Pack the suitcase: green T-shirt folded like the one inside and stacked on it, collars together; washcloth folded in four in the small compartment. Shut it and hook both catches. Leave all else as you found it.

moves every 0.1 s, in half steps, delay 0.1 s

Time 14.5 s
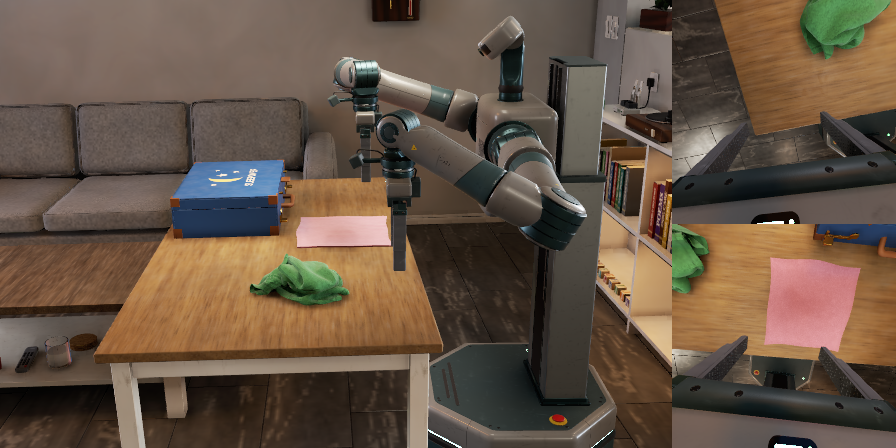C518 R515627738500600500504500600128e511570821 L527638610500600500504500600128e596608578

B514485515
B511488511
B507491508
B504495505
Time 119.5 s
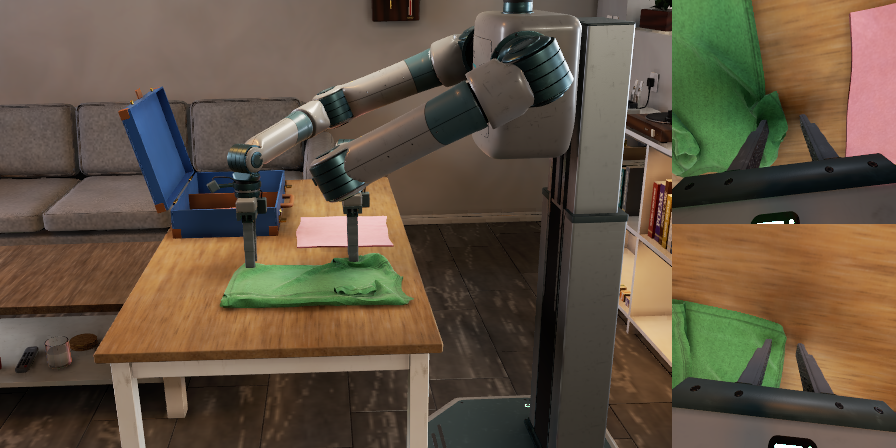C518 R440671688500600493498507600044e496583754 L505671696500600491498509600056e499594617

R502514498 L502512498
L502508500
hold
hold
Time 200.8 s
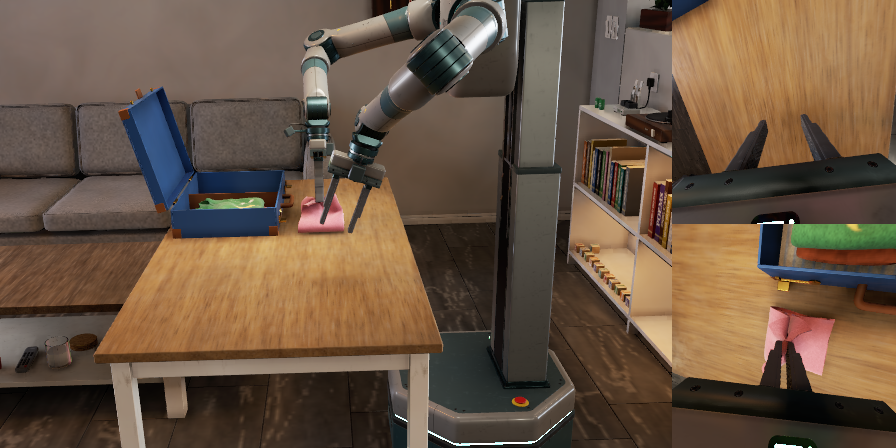C518 R483655768500596471499529596008e489553864 L494643675466594500594534501060e547538607

R502530538486500500500e530518552
R502530538486502500500e530516550
R502530538484502500500e530516546
R504532534484500500500
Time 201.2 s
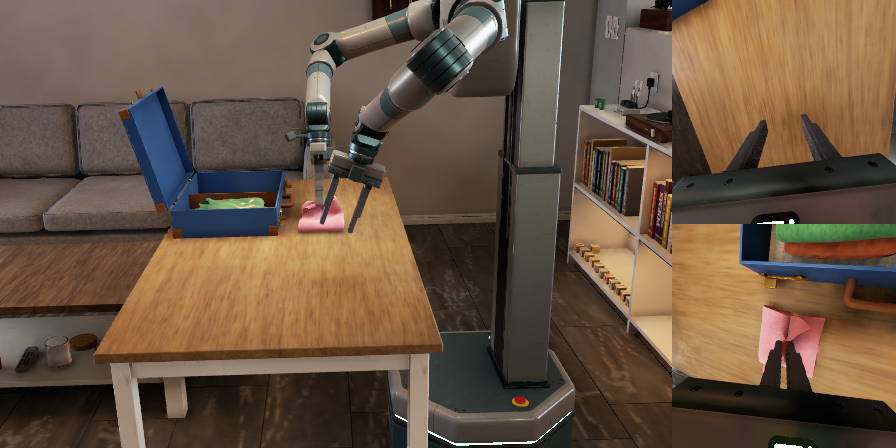C518 R483659774501593463499537593008e493557873 L494643675466594500594534501060e547538607

R502532530486500502500
R502534526486500502500
R502532522488500500500
R502524518
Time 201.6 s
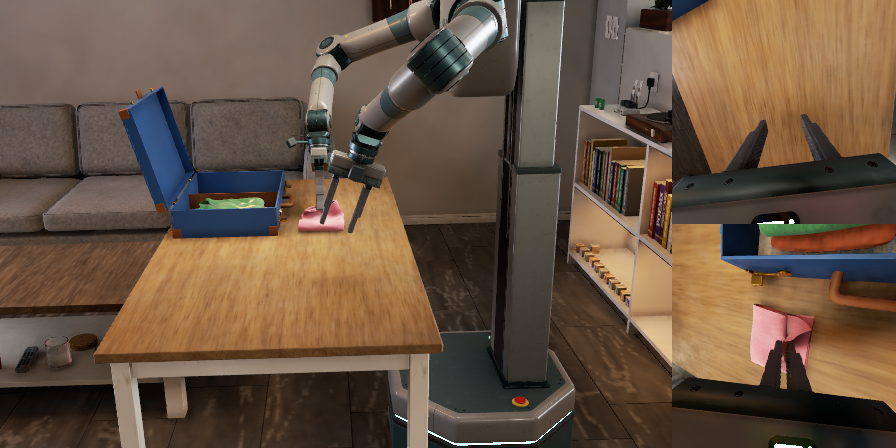C518 R483665778500590456499544590008e498560879 L494643675466594500594534501060e547538607

hold
hold
hold
hold
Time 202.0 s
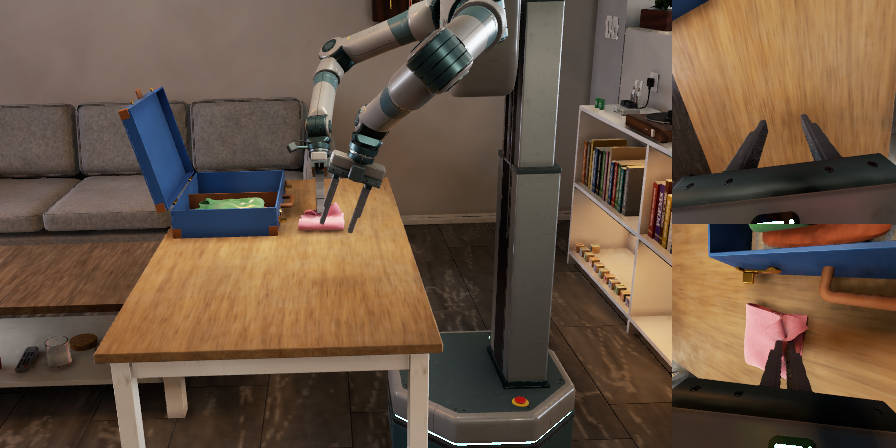C518 R483668780501588453499547588008e500562881 L494643675466594500594534501060e547538607

R502498506504500502510
R502498510508500500517
R502496516514500500500
R502494518518500500516
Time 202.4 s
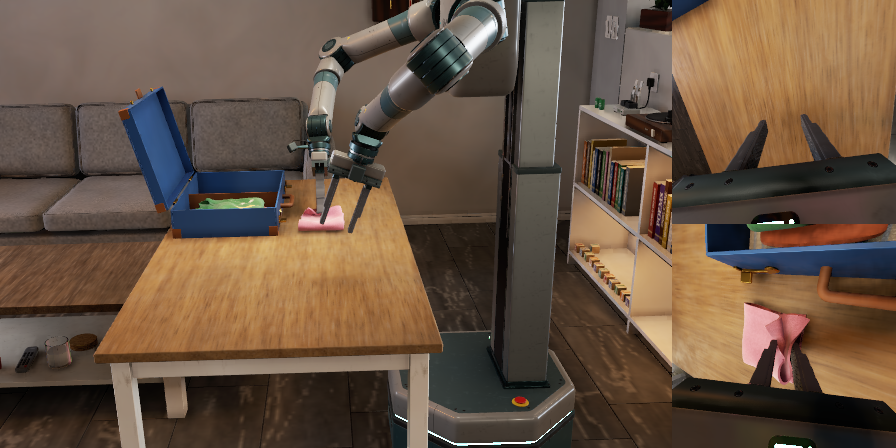C518 R483668781500589455499545589025e500561881 L494643675466594500594534501060e547538607

R502494520522500500500
R502494520526500500517
R502494520526500500500
R502492520526500500500
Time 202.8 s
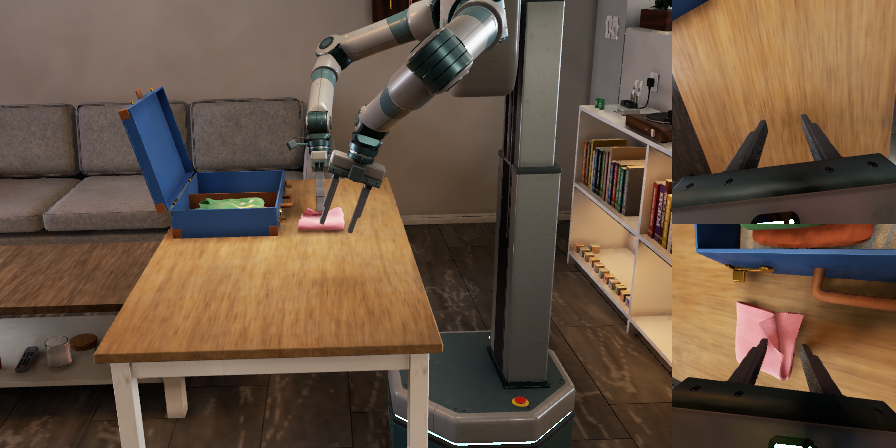C518 R483667784500594466499534594058e498559879 L494643675466594500594534501060e547538608

R502492516526500500500
R502490512524500502500
R500490508518500502500
hold
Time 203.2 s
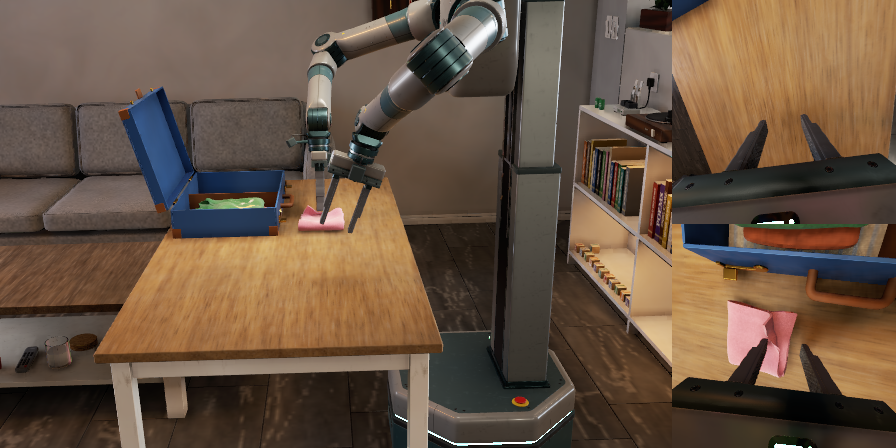C518 R483666786500598479499521598058e494557873 L494643675466594500594534501060e547538608

hold
R502498502
hold
hold
hold
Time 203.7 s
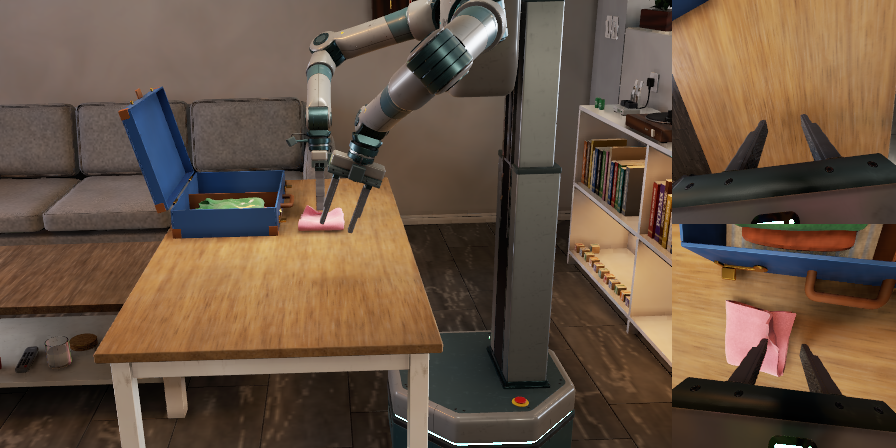C518 R483666787500598482499518598058e493556871 L494643675466594500594534501060e547538608

hold
R496502500
R488508498
R482512498e492500484
R480512498
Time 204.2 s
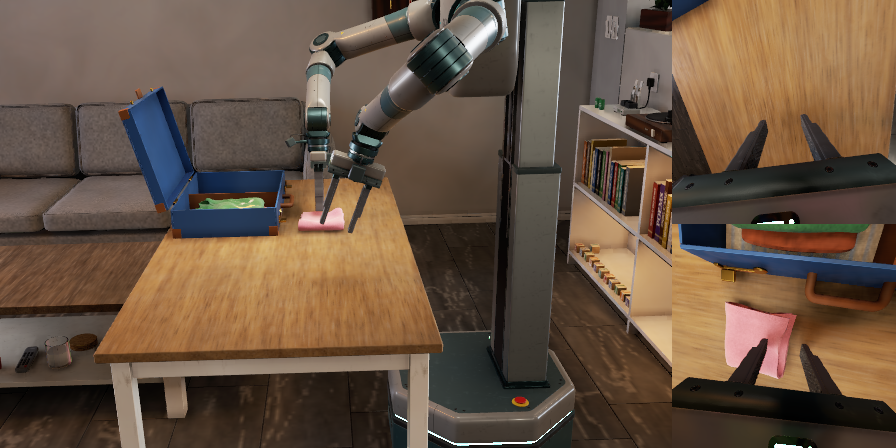C518 R482666786500598482499518598058e492556871 L494643675466594500594534501060e547538607

R480512498500500500500
R482512500
R488510510
R494508520
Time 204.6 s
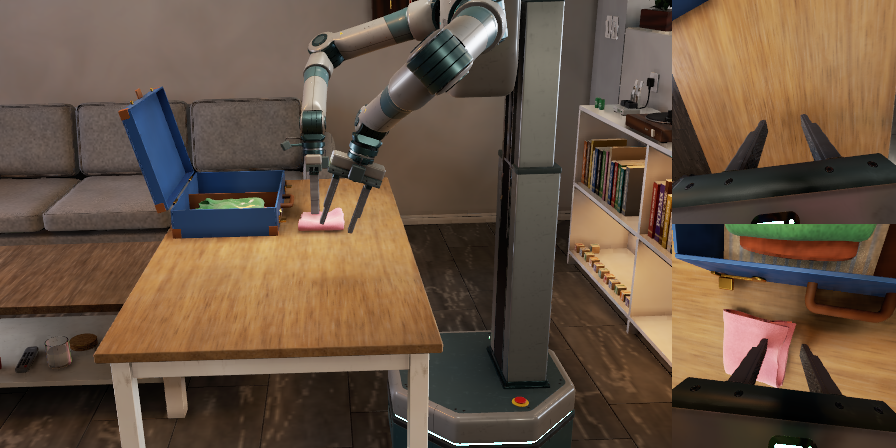C518 R479669786500598482499518598058e491556869 L494643675466594500594534501060e547538607

R498506526
R500506530
R502504532
R502504532
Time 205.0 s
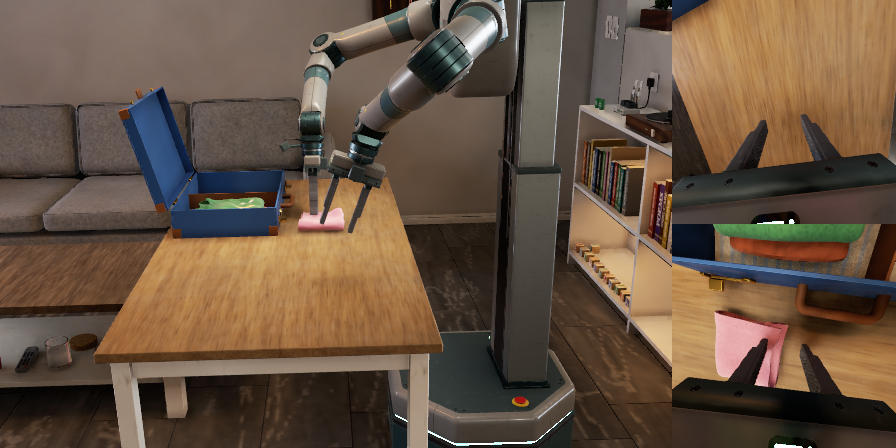C518 R478670790500598482499518598058e492556871 L494643675466594500594534501060e547538607

R502504532
R502502530
R506492524
R510478516
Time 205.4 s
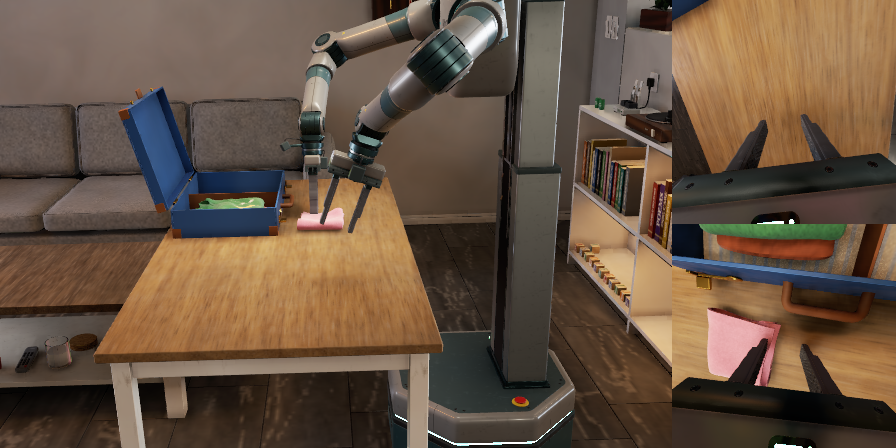C518 R478670794500598482499518598058e494556874 L494643675466594500594534501060e547538607

R510466510
R510462506e498474510
R508470504
hold
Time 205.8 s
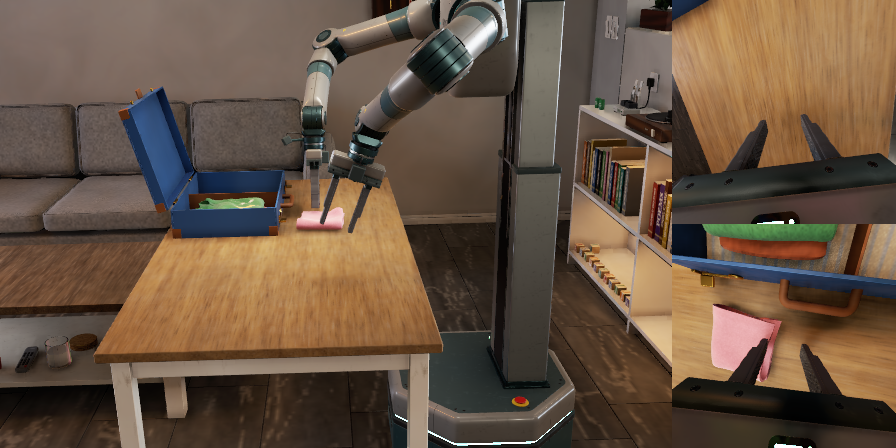C518 R479666796500598482499518598058e495554877 L494643675466594500594534501060e547538607

hold
hold
R502498500
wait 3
R504492482506500500500
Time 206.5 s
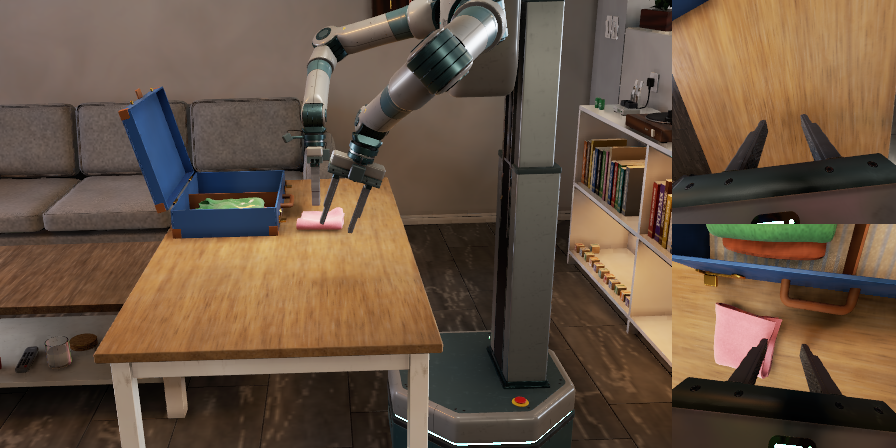C518 R480665796500598482499518598058e495552878 L494643675466594500594534501060e547538607

R506488462510500500500
R506482444516500500500
R506480438518500500500 L502498500
R506478434518500500500e459490406
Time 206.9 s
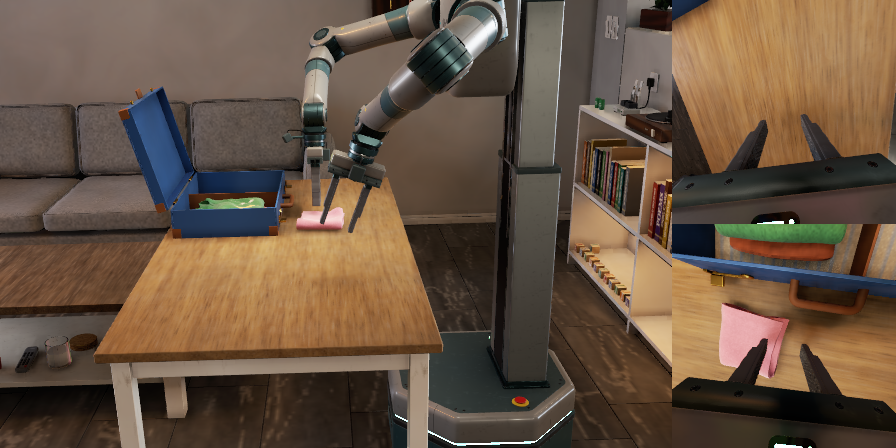C518 R480663791500599486499514599058e492552872 L494643675466594500594534501060e547538607

R508480434518500500500e463492404
R508486432518500500500e465494394
R508494428520500500500e469500384
R509498424520500500500
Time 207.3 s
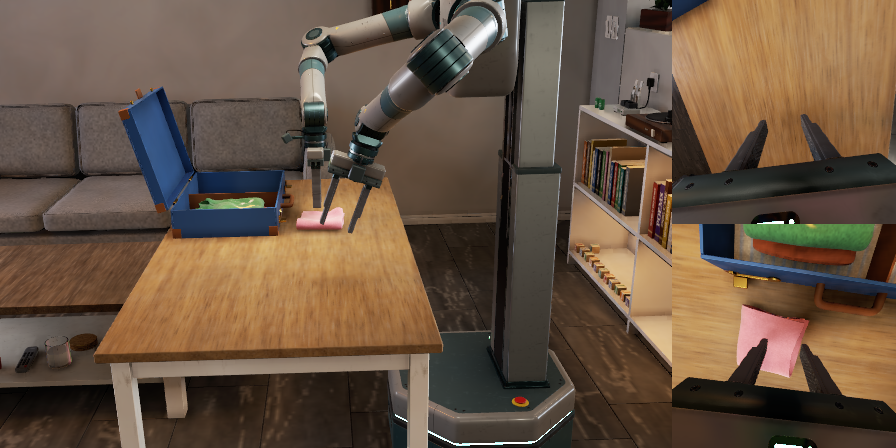C518 R481661781500600496499504600058e486551857 L494643675466594500594534501060e547538607

R509500422520500502500
R511500422520500502500
R510502424520500502500
R508514440516500500500
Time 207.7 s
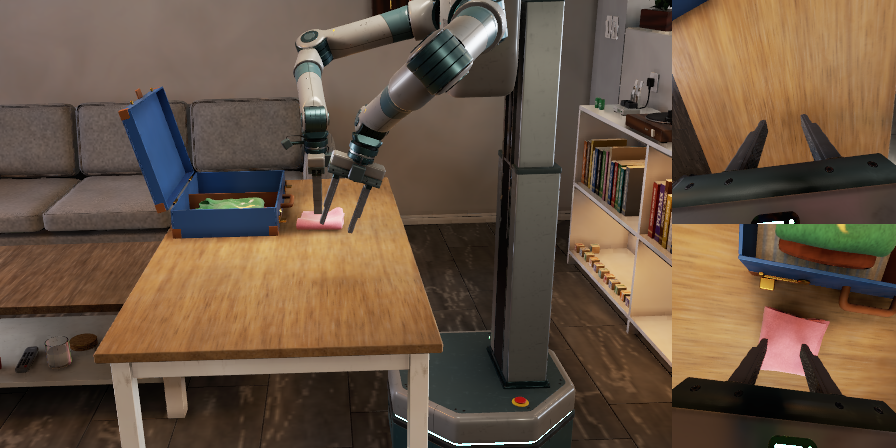C518 R482661768500600508499492600058e482552838 L494643675466594500594534501060e547538607

R506528458
R506538474506500500500e508528448
R504542482e510528460
R504536488
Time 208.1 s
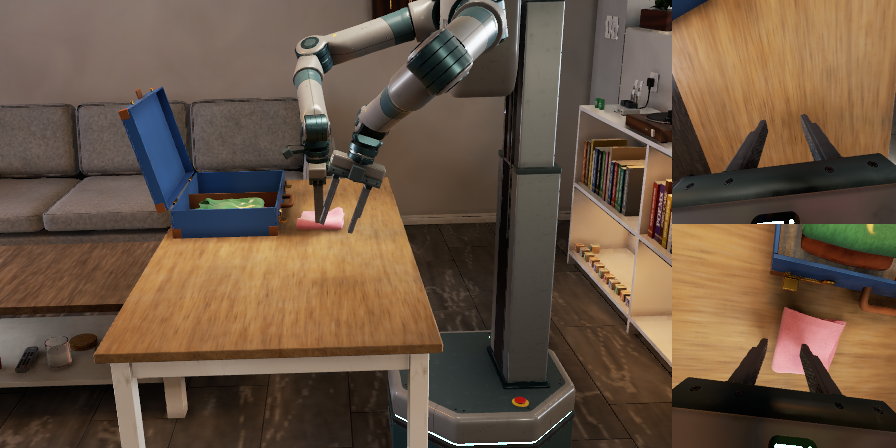C518 R483664760500599515499485599058e482556824 L494643675466594500594534501060e547538608

R502528494
R502522498
R500518500
R502518502
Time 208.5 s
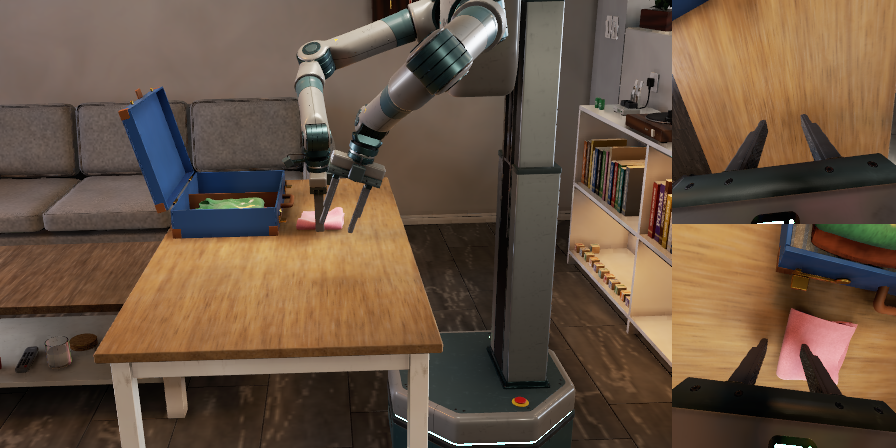C518 R483670758500599516499484599058e483559821 L494643675466594500594534501060e547538608

R502516502
R502512502
hold
hold
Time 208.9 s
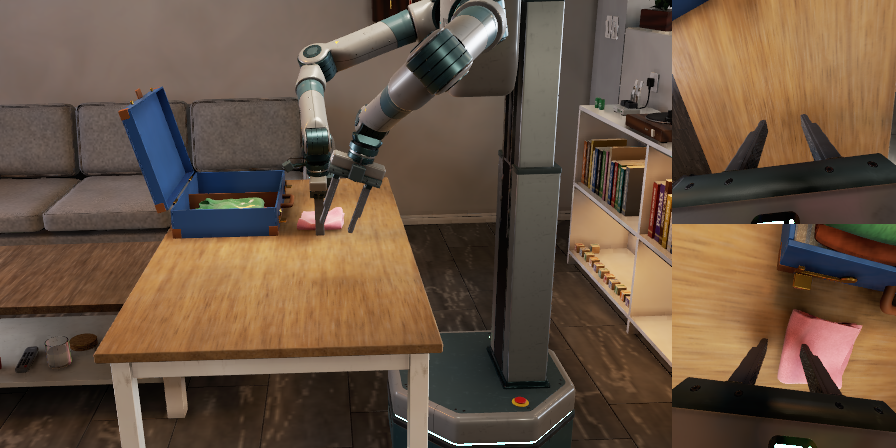C518 R483672758500599516499484599058e484561820 L494643675466594500594534501060e547538608

hold
R502504508
R502504512500500500491
R502504516
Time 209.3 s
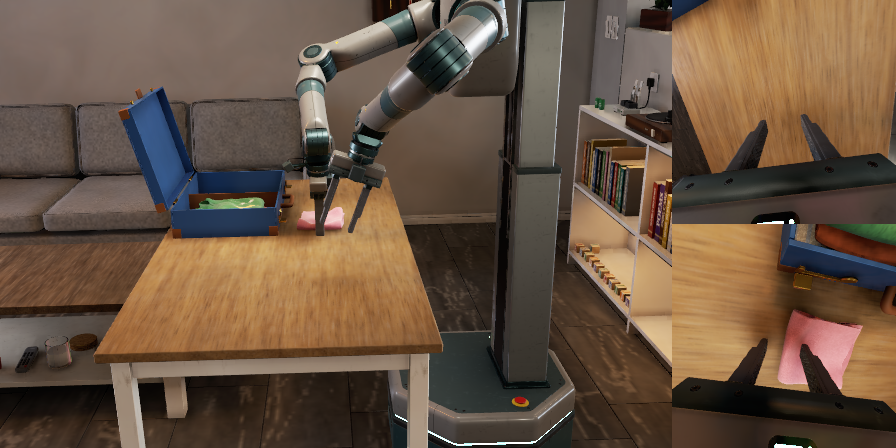C518 R483672758500599516499484599058e484561820 L494643675466594500594534501060e547538608

R502502514498500500492
R502504514
R502504512498500500493
R502506514
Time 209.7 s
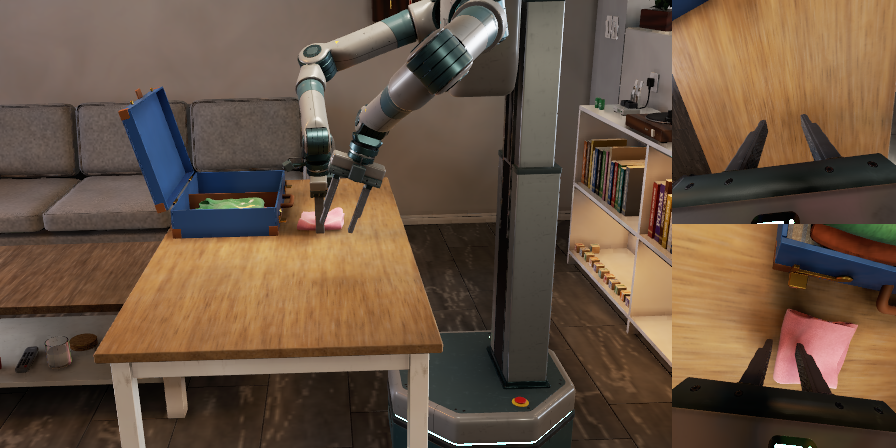C518 R483672760500599516499484599035e484561822 L494643675466594500594534501060e547538608

R502506512498500500491
R502506514
R502506512498500500492
R502508514
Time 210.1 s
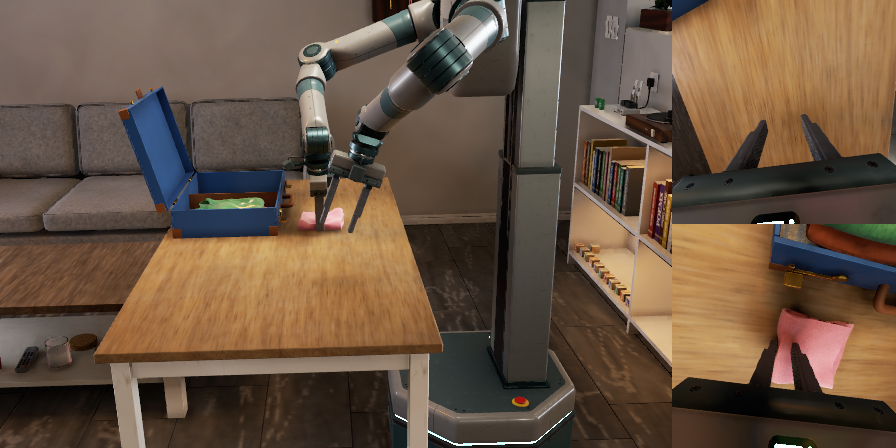C518 R483672762500599516499484599019e484561823 L494643675466594500594534501060e547538608

R502508512500500500490
R502508514
R502510516500500500493
R502510514500500500493
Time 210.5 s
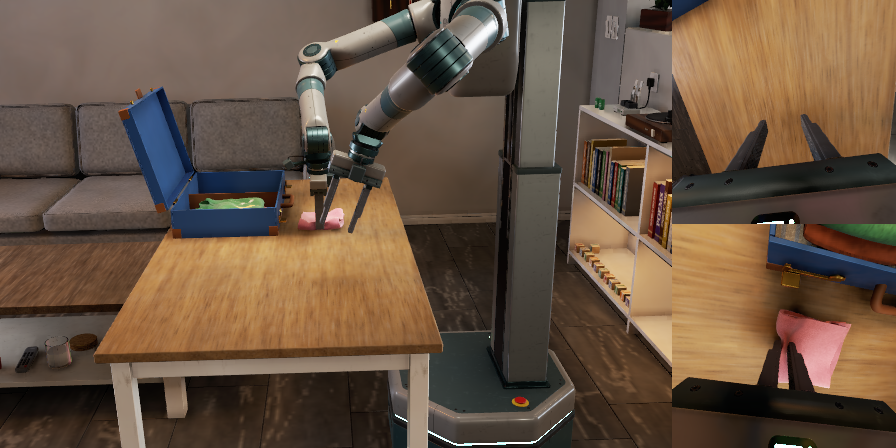C518 R483672762500599516499484599010e484560824 L494643675466594500594534501060e547538608

R504510512500500500495
R504510510500500500495
R504510510500500498495
hold
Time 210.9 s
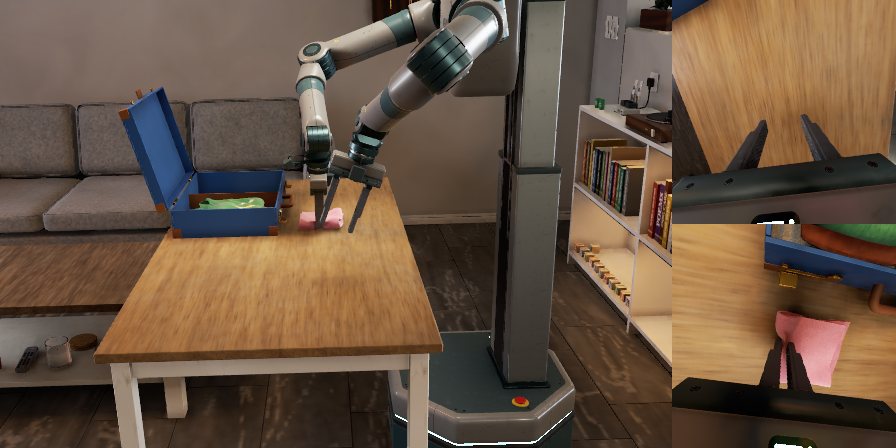C518 R483672763499599516499484599009e484560825 L494643675466594500594534501060e547538608

R504510508
hold
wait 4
R504498510498500500500
R502484514
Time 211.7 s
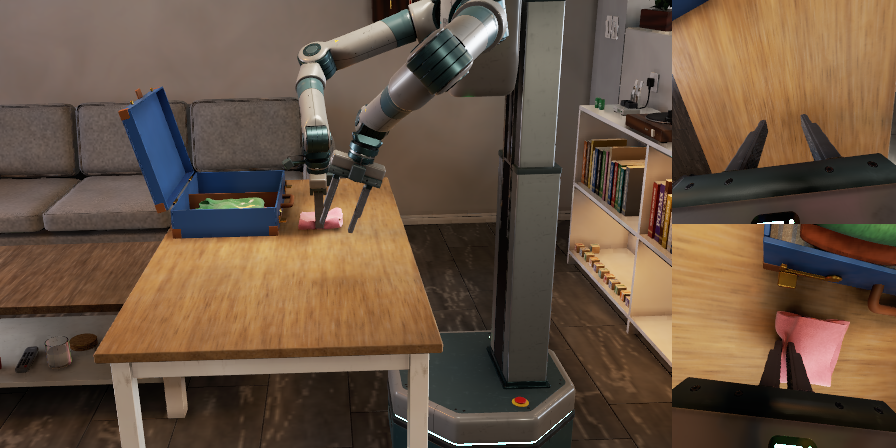C518 R482672763500599516499484599009e484560825 L494643675466594500594534501060e547538608

R502472516496500500500e492476522
R502462514496500498500
R500456514496500500500
R500452512496500500500
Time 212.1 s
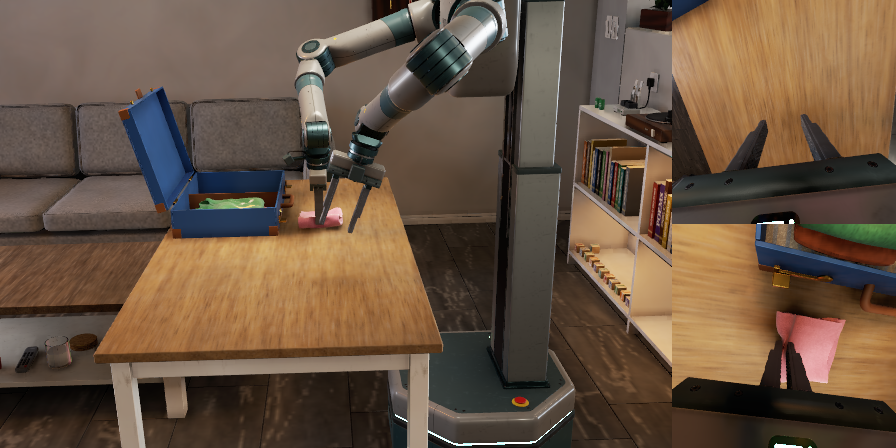C518 R482668765500599514499486599008e483557829 L494643675466594500594534501060e547538608

R502450518496498500500
R500450524494496500500
R500448530494494502500
R502448532494492502500
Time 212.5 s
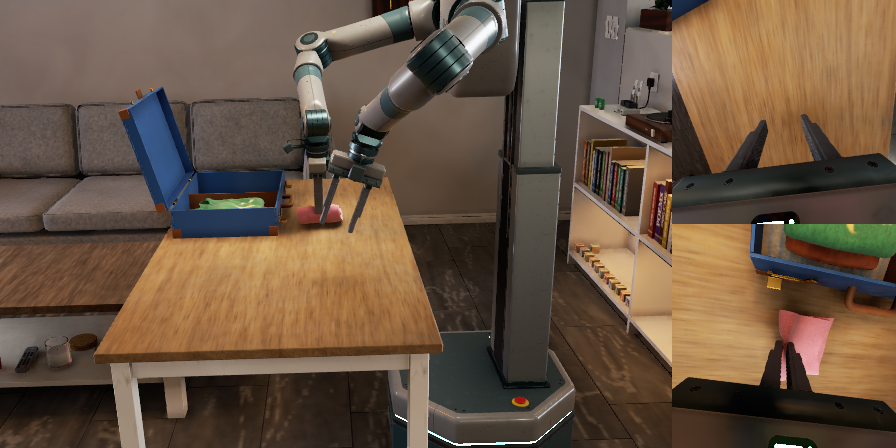C518 R482661767499599512499488599008e482552834 L494643675466594500594534501060e547538608

R502446534494492502500e496454546
R502448534494492502500
R502446534494492502500
R500446534494490502500
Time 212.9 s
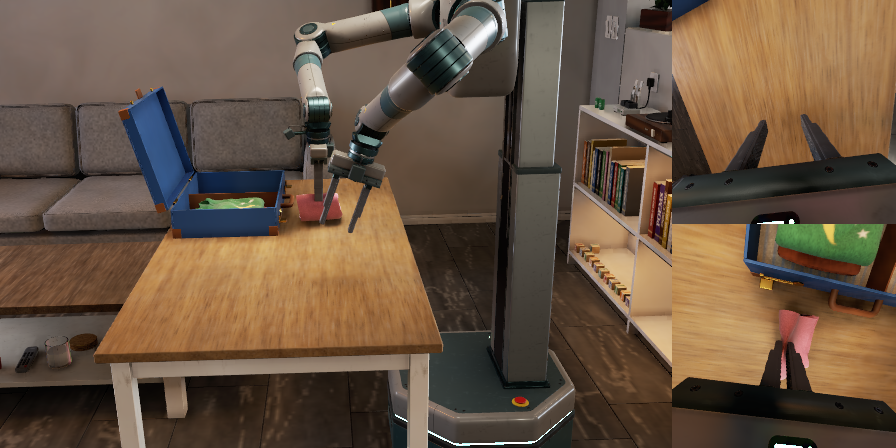C518 R482653772498600508495492600008e481545842 L494643675466594500594534501060e547538607

R492440540496480504500
R486434546498470506500
R478428550498462506500
R476424552498458508500
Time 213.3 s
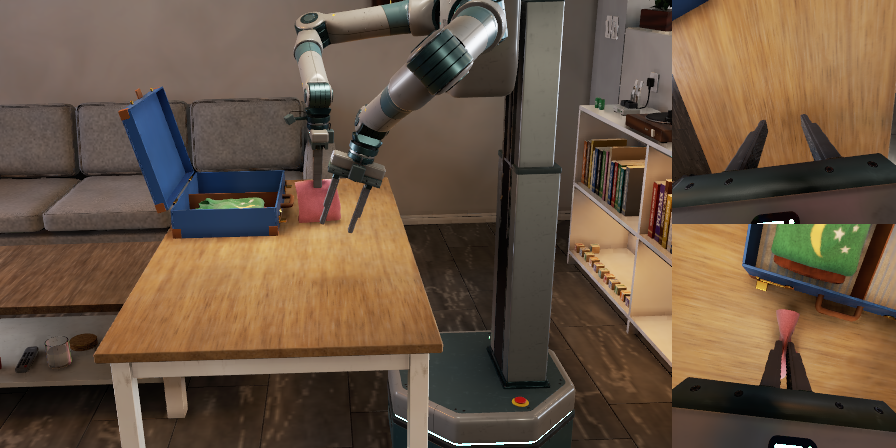C518 R481644778495600505486494599008e481538851 L494643675466594500594534501060e547538607

R476424552500456508500e512428558
R476424554500456508500e518426558
R476424554500456508500e522428558
R474426554500456508500e526430560
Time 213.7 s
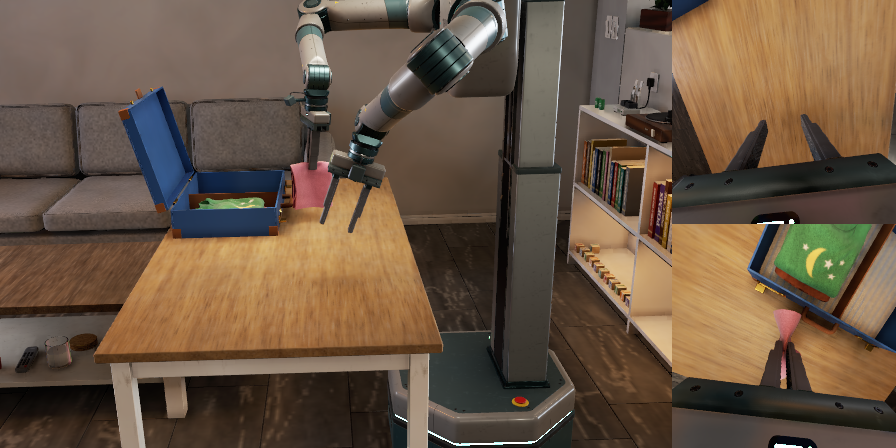C518 R477632786490599502464494593008e484527860 L494643675466594500594534501060e547538607

R462442556502458506500e526442556
R448460560504460506500e526460552
R434474564506462506500e524470546
R430480566508462506500
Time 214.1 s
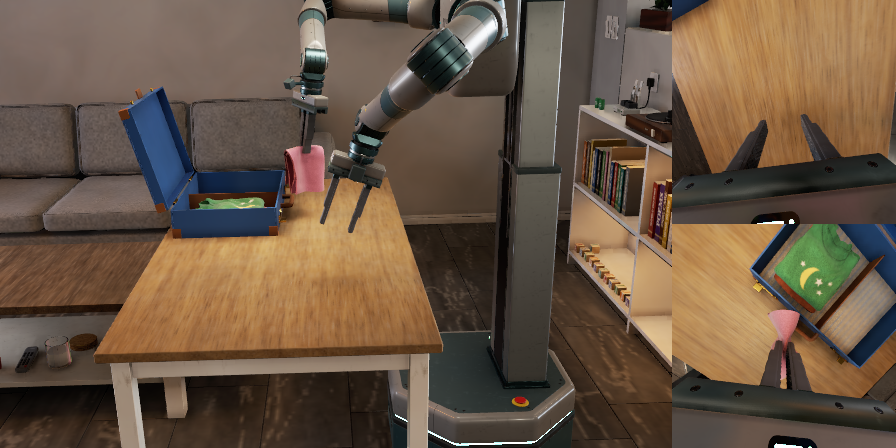C518 R471622795486599500444492582008e488517870 L494643675466594500594534501060e547538607

R428480566508462508500
R428482566508462508500
R428482566508462508500
R428482564508462508500
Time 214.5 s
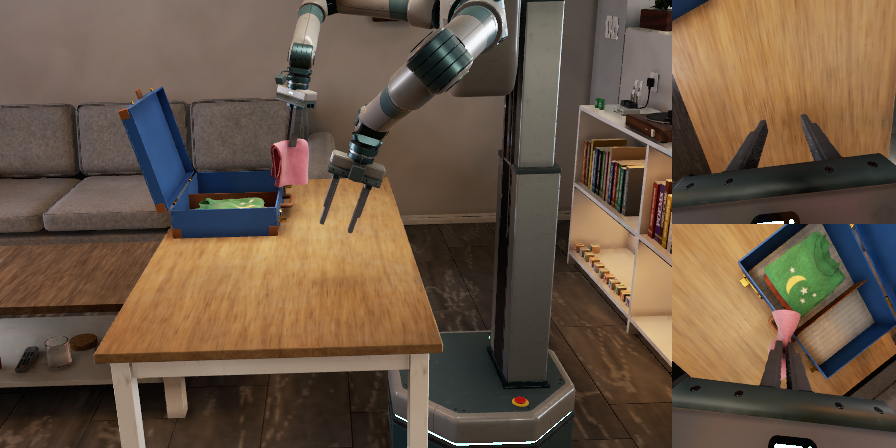C518 R459620805483598501429487569008e491513877 L494643675466594500594534501060e547538607

R428482564508462508500
R428482566508462508500e518488526
R428482566508462508500e516488522
R426484564508462508500
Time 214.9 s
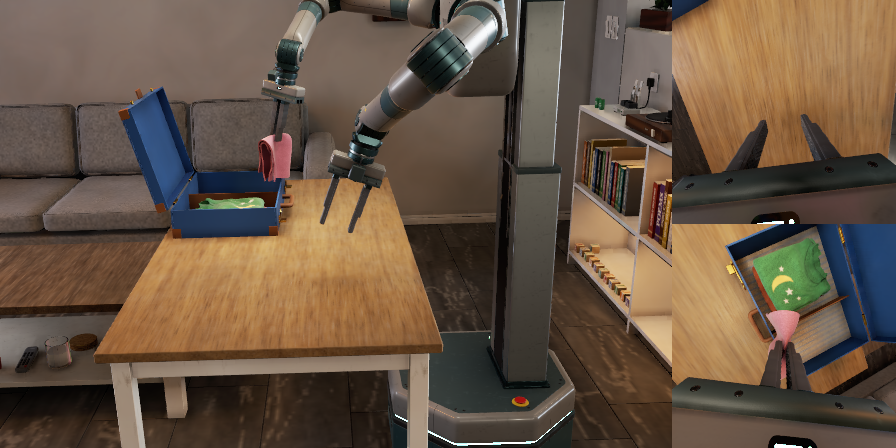C518 R448617814479598500417482552008e495512882 L494643675466594500594534501060e547538607

R424492556508464506500
R422504547508468504500
R418512539508470504500
R416516535508472504500
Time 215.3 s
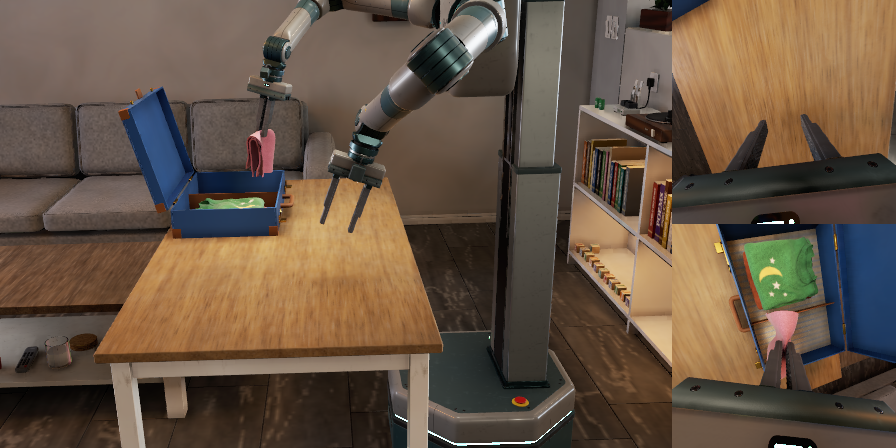C518 R436616823476597500409478535008e496511885 L494643675466594500594534501060e547538607

R416516533508472506500e482524476
R418516533508472506500e480528474
R416516535508472506500e480530472
R416514535508472504500e480534470
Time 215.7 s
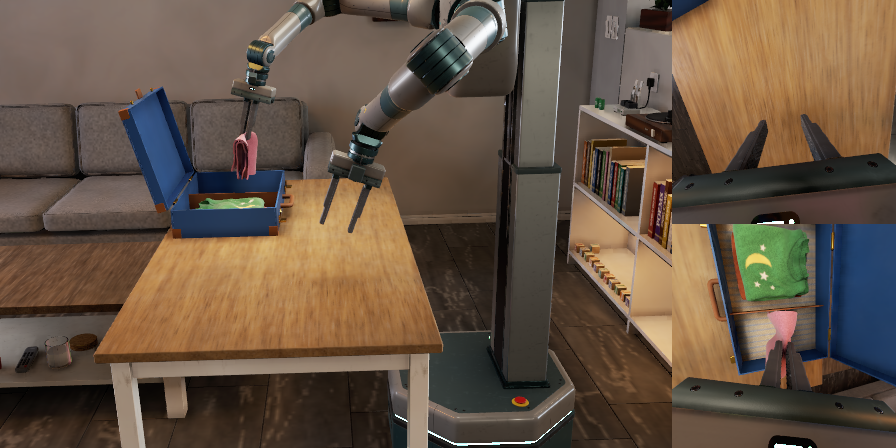C518 R422619829475597500405475519008e494515882 L494643675466594500594534501060e547538607

R416516535508472504500e478540466
R420518533506474504500e478540464
R438526526504480504500e480544468
R458534514
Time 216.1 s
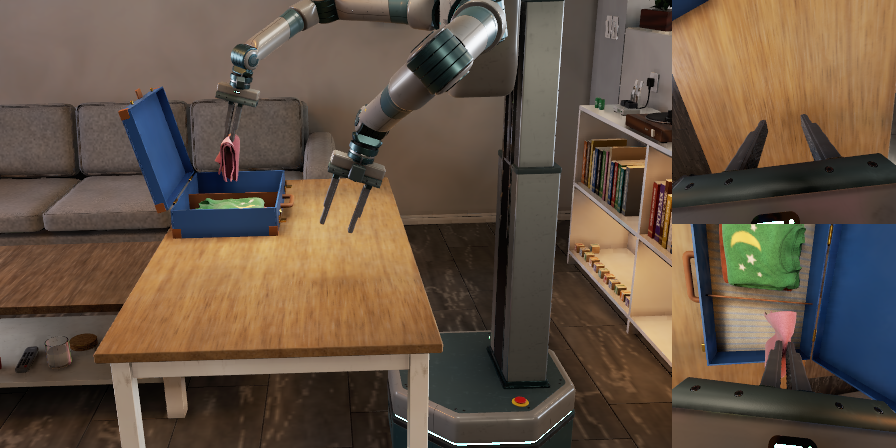C518 R408622834474597500404474504008e491520877 L494643675466594500594534501060e547538607

R476540506
R484542502
R486544502
R486542502
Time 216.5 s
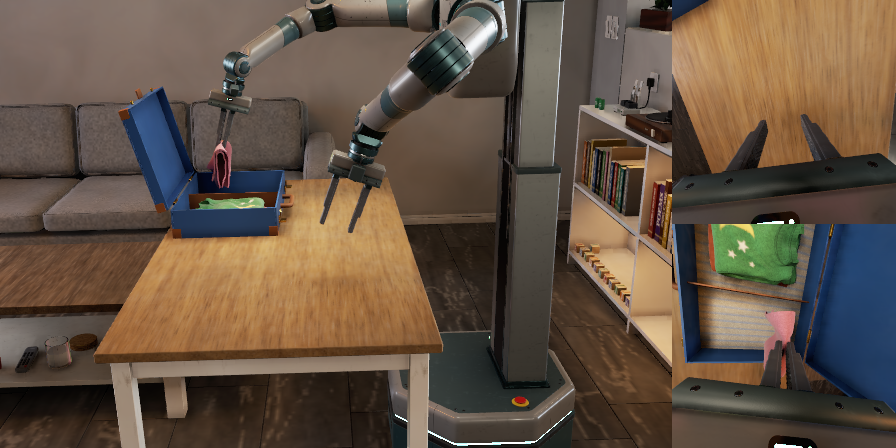C518 R403628836473596499404473499008e489526874 L494643675466594500594534501060e547538607

R492532502
hold
hold
hold
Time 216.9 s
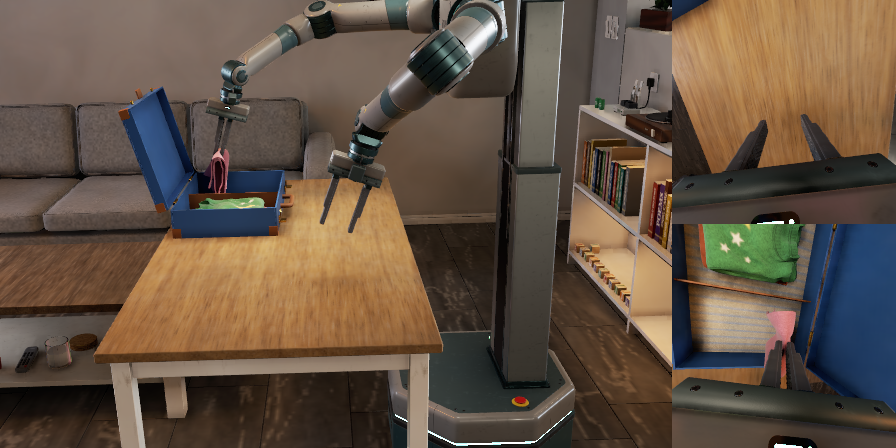C518 R400634836473596499404473499008e488531871 L494643675466594500594534501060e547538607

hold
hold
hold
hold
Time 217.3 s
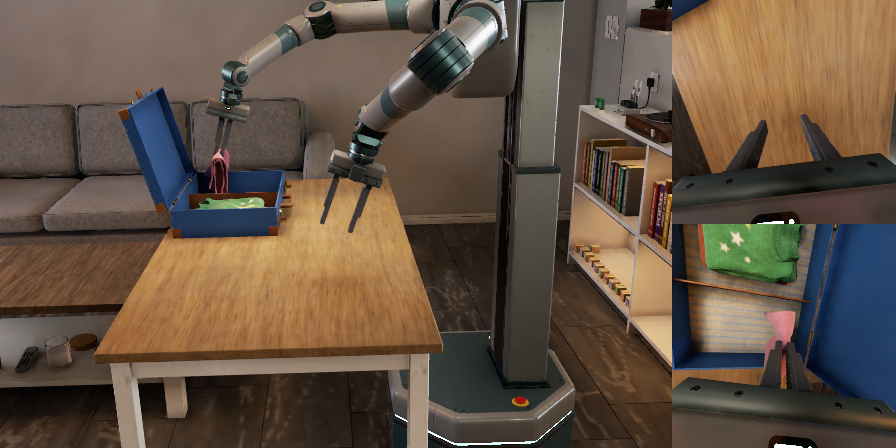C518 R401634836472596499404472499008e488531871 L494643675466594500594534501060e547538607

hold
hold
hold
hold
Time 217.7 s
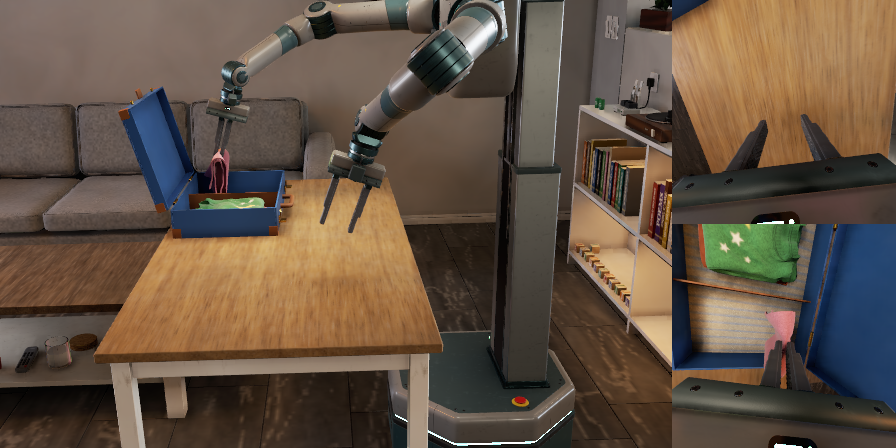C518 R401634836473596499404473499008e488531871 L494643675466594500594534501060e547538607

hold
hold
hold
hold
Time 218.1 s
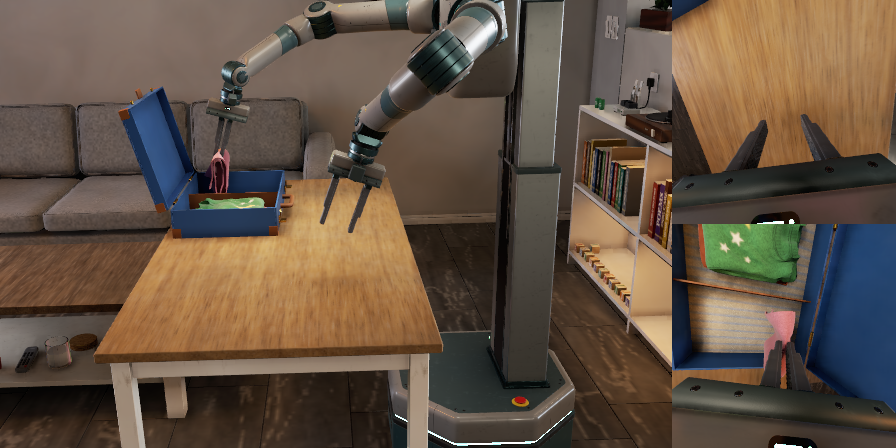C518 R401634836473596499404473499008e488531871 L494643675466594500594534501060e547538607

hold
hold
hold
hold
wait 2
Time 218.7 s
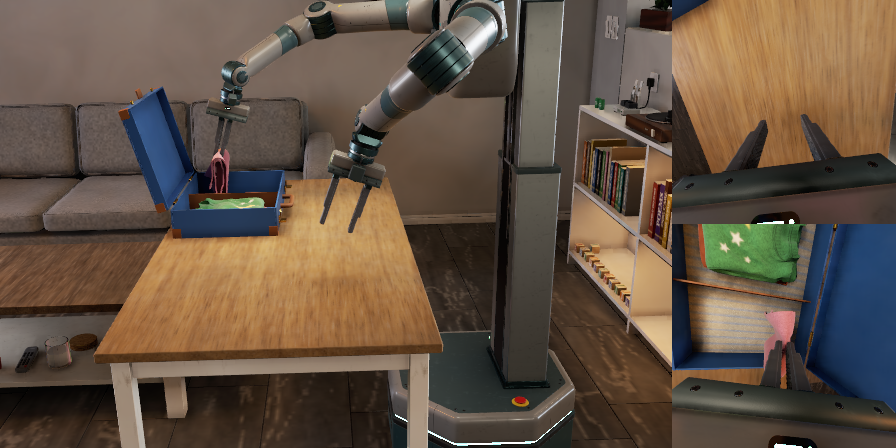C518 R401634836473596499404473499008e488531871 L494643675466594500594534501060e547538607

hold
R498504502502500510500
R496508500502500522500
R494512500500498530500
R496514498500498534500e516518532
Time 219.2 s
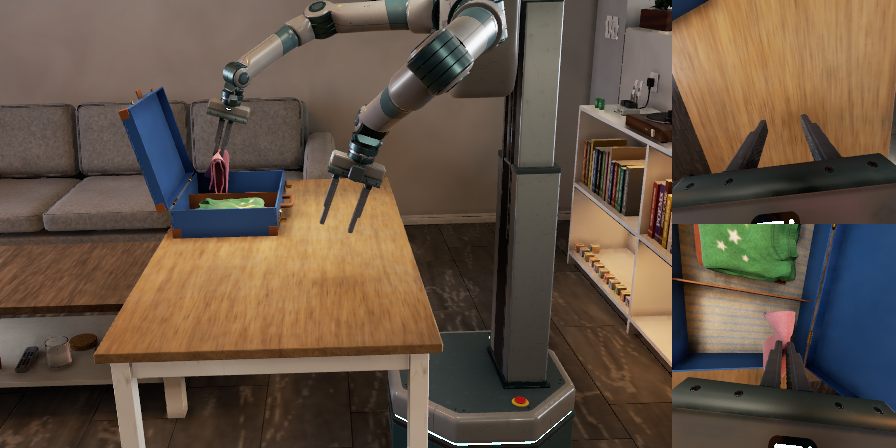C518 R400635836469595500405469500008e488531872 L494643675466594500594534501060e547538607

R496514498498498534500
R496514498498500534500
R496514498498500536500
R498518496498500536500
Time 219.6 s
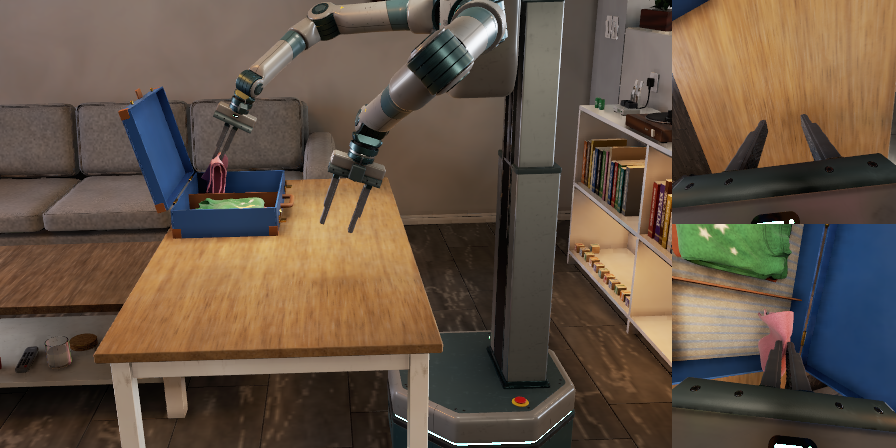C518 R399637836453588500412453499008e491533877 L494643675466594500594534501060e547538607

R502522496500498536500
R500520496498498536500
R502520498500498536500
R502518500498500534500
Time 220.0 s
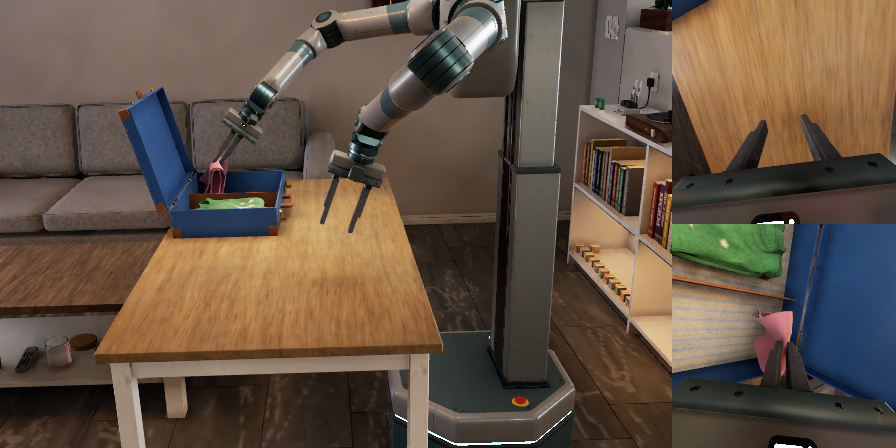C518 R399641835437578500422437499008e495541882 L494643675466594500594534501060e547538607

R502512500500500526500
hold
hold
R500498500500500504500
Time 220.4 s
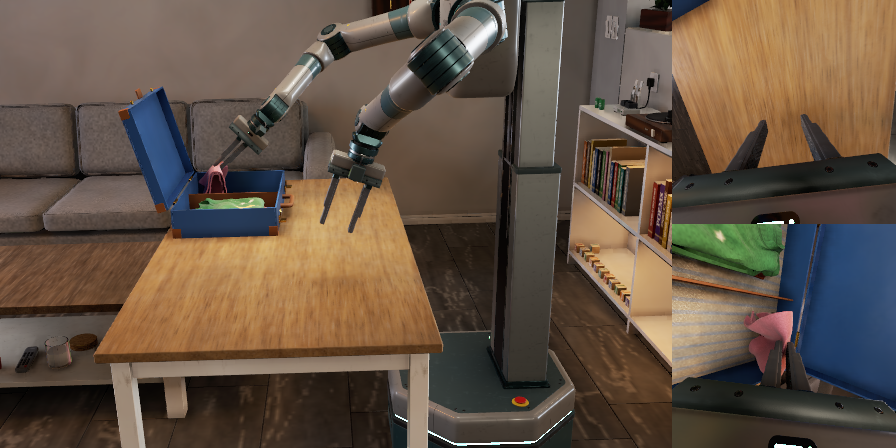C518 R399643835427568499432427499008e499550885 L494643675466594500594534501060e547538607

hold
hold
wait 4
R512506500
R520514500
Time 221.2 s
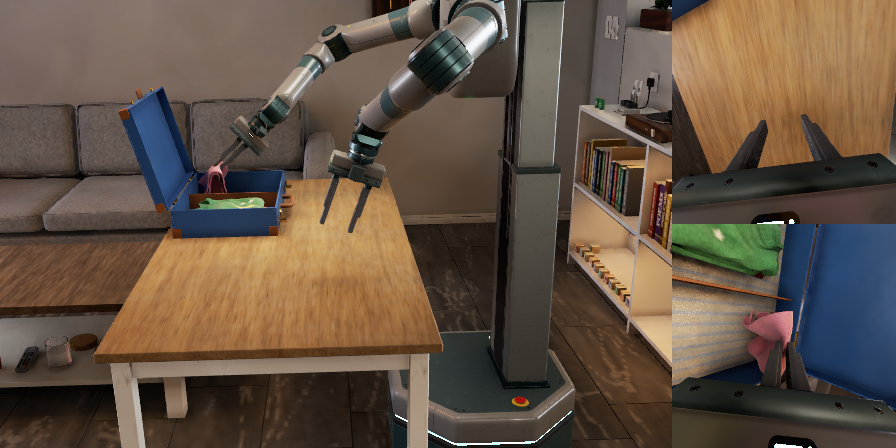C518 R398643835426567499433426499008e499551886 L494643675466594500594534501060e547538607

R528520502500500498500
R530522502
R532520502e504506502
R534518502498502496500e506504504
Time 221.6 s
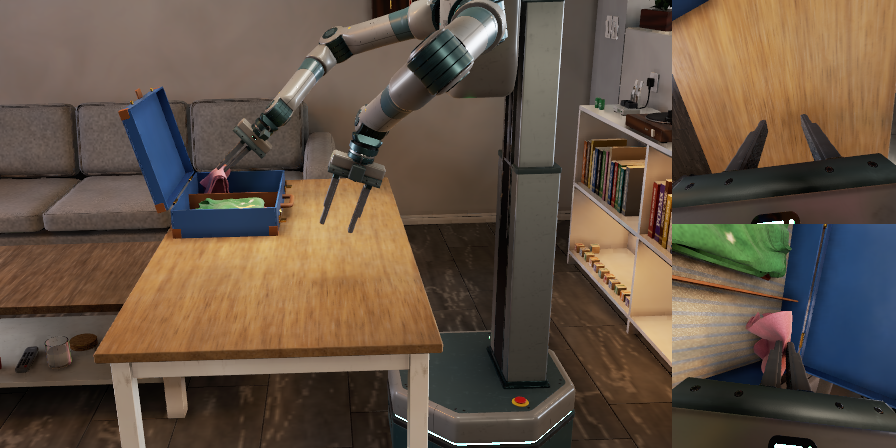C518 R402646835427568499432427499008e500553887 L494643675466594500594534501060e547538607

R536516502
R538518502500500496500
R540518502500500496500
R540518502500500496500
